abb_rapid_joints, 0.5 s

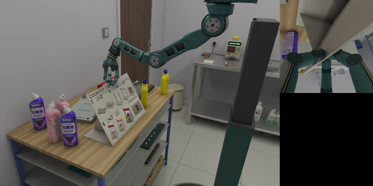R joints 4 48 62 24 -89 -163, 601 83 260, -33 51 -80, -92 1 39, 0, tips 0 -11 152, 6 4 152, -5 3 151. Torso joints 838. Base. Camera -42 1054 718, 39 -83 -41, -90 -43 2
MoveAbsJ [3.5,47.5,61.7,23.7,-89.5,-162.9], vmax, fine, tool0;
g_MoveTo 0.0;
Set_thumb [0.0,-11.0,151.9];
Set_index [6.1,3.5,151.8];
Set_middle [-5.0,2.9,151.2];
Set_torso [838.3];
Set_base [0.0,0.0,0.0];

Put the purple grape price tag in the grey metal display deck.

MoveAbsJ [3.7,42.2,76.4,24.0,-97.9,-159.3], vmax, fine, tool0;
g_MoveTo 18.0;
Set_thumb [0.0,9.2,139.7];
Set_index [-18.2,-11.1,131.5];
Set_middle [18.1,-10.6,132.1];
Set_base [0.2,0.0,0.0];
